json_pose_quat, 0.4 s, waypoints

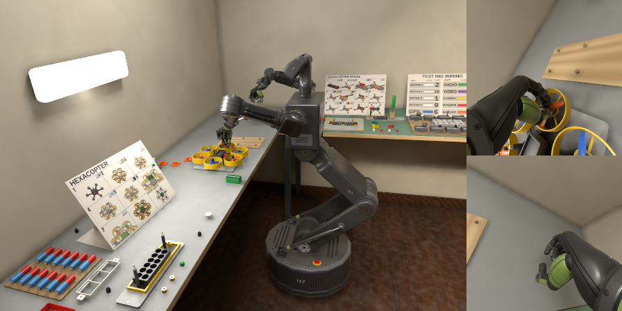R 399 -394 1009, 1 0 -100, 94 -34 1, 11, tips 17 29 106, 18 65 108, 6 44 74, -10 40 66, -21 39 59. L 464 33 884, 4 -4 -100, -74 67 -6, 15, tips 15 -32 125, 24 -62 125, 6 -62 125, -10 -40 60, -22 -40 55. Base. Camera -224 1730 1590, 33 -86 -39, -94 -33 -8
{"right": {"position": [0.399, -0.394, 1.009], "rotation": [0.001, 0.819, 0.574, 0.005], "gripper": 0.011, "thumb": [0.017, 0.029, 0.106], "index": [0.018, 0.065, 0.108], "middle": [0.006, 0.044, 0.074], "ring": [-0.010, 0.040, 0.066], "little": [-0.021, 0.039, 0.059]}, "left": {"position": [0.464, 0.033, 0.884], "rotation": [0.009, -0.407, 0.913, -0.028], "gripper": 0.015, "thumb": [0.015, -0.032, 0.125], "index": [0.024, -0.062, 0.125], "middle": [0.006, -0.062, 0.125], "ring": [-0.010, -0.040, 0.060], "little": [-0.022, -0.040, 0.055]}, "base": [0.000, 0.000, 0.000]}

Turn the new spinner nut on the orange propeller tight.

{"right": {"gripper": 0.010, "index": [0.017, 0.065, 0.108], "middle": [0.006, 0.044, 0.073]}, "left": {"position": [0.473, 0.028, 0.884], "rotation": [0.012, -0.407, 0.913, -0.024], "gripper": 0.016, "thumb": [0.015, -0.031, 0.124], "index": [0.025, -0.062, 0.125], "ring": [-0.010, -0.040, 0.065], "little": [-0.021, -0.038, 0.058]}}
